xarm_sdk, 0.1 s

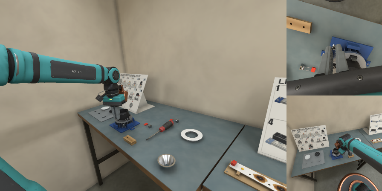R 401 168 102, 0 -1 -100, -58 82 -1, 8. Camera 176 -485 399, 51 81 -28, 83 -55 -11
arm.set_servo_cartesian([401.4, 167.7, 102.1, -179.3, -0.2, -144.8])
arm.set_gripper_position(60)

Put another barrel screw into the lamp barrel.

arm.set_servo_cartesian([399.6, 229.2, 128.1, -179.9, -0.2, -128.3])
arm.set_gripper_position(0)
